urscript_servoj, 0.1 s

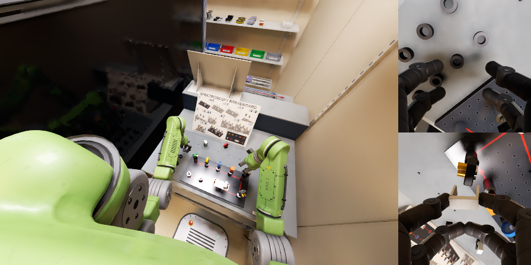R joints -13 -22 56 86 132 141 -6, 459 -86 175, 17 14 -98, -84 55 -7, 27, tips 18 -21 146, 18 22 146, -18 6 141, -18 -6 141. L joints 15 -22 61 64 134 129 -106, 446 295 86, 0 0 -100, 71 -71 0, 47, tips 18 31 147, 18 -32 147, -18 -31 147, -18 31 146. Torso joints 843. Base. Camera 101 30 822, 56 24 -79, 39 -92 0
servoj([-0.2240, -0.3807, 0.9811, 1.5092, 2.2967, 2.4556, -0.1098]) # right
rq_move(201) # right
set_thumb([0.018, -0.021, 0.146]) # right
set_index([0.018, 0.022, 0.146]) # right
set_middle([-0.018, 0.006, 0.141]) # right
set_ring([-0.018, -0.006, 0.141]) # right
servoj([0.2604, -0.3865, 1.0681, 1.1131, 2.3360, 2.2464, -1.8542]) # left
rq_move(159) # left
set_thumb([0.018, 0.031, 0.147]) # left
set_index([0.018, -0.032, 0.147]) # left
set_middle([-0.018, -0.031, 0.147]) # left
set_ring([-0.018, 0.031, 0.146]) # left
set_torso([0.843])
set_base([0.000, 0.000, 0.0000])

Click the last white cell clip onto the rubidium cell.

servoj([-0.4074, -0.4873, 1.0034, 1.5967, 2.2908, 2.4550, -0.1661]) # right
rq_move(230) # right
set_thumb([0.018, -0.005, 0.141]) # right
set_index([0.018, -0.003, 0.137]) # right
set_middle([-0.018, -0.001, 0.138]) # right
set_ring([-0.018, 0.001, 0.138]) # right
servoj([0.2601, -0.3844, 1.0665, 1.1122, 2.3374, 2.2448, -1.8528]) # left
rq_move(160) # left
set_thumb([0.018, 0.032, 0.147]) # left
set_middle([-0.018, -0.032, 0.147]) # left
set_base([0.000, 0.000, -0.0002])
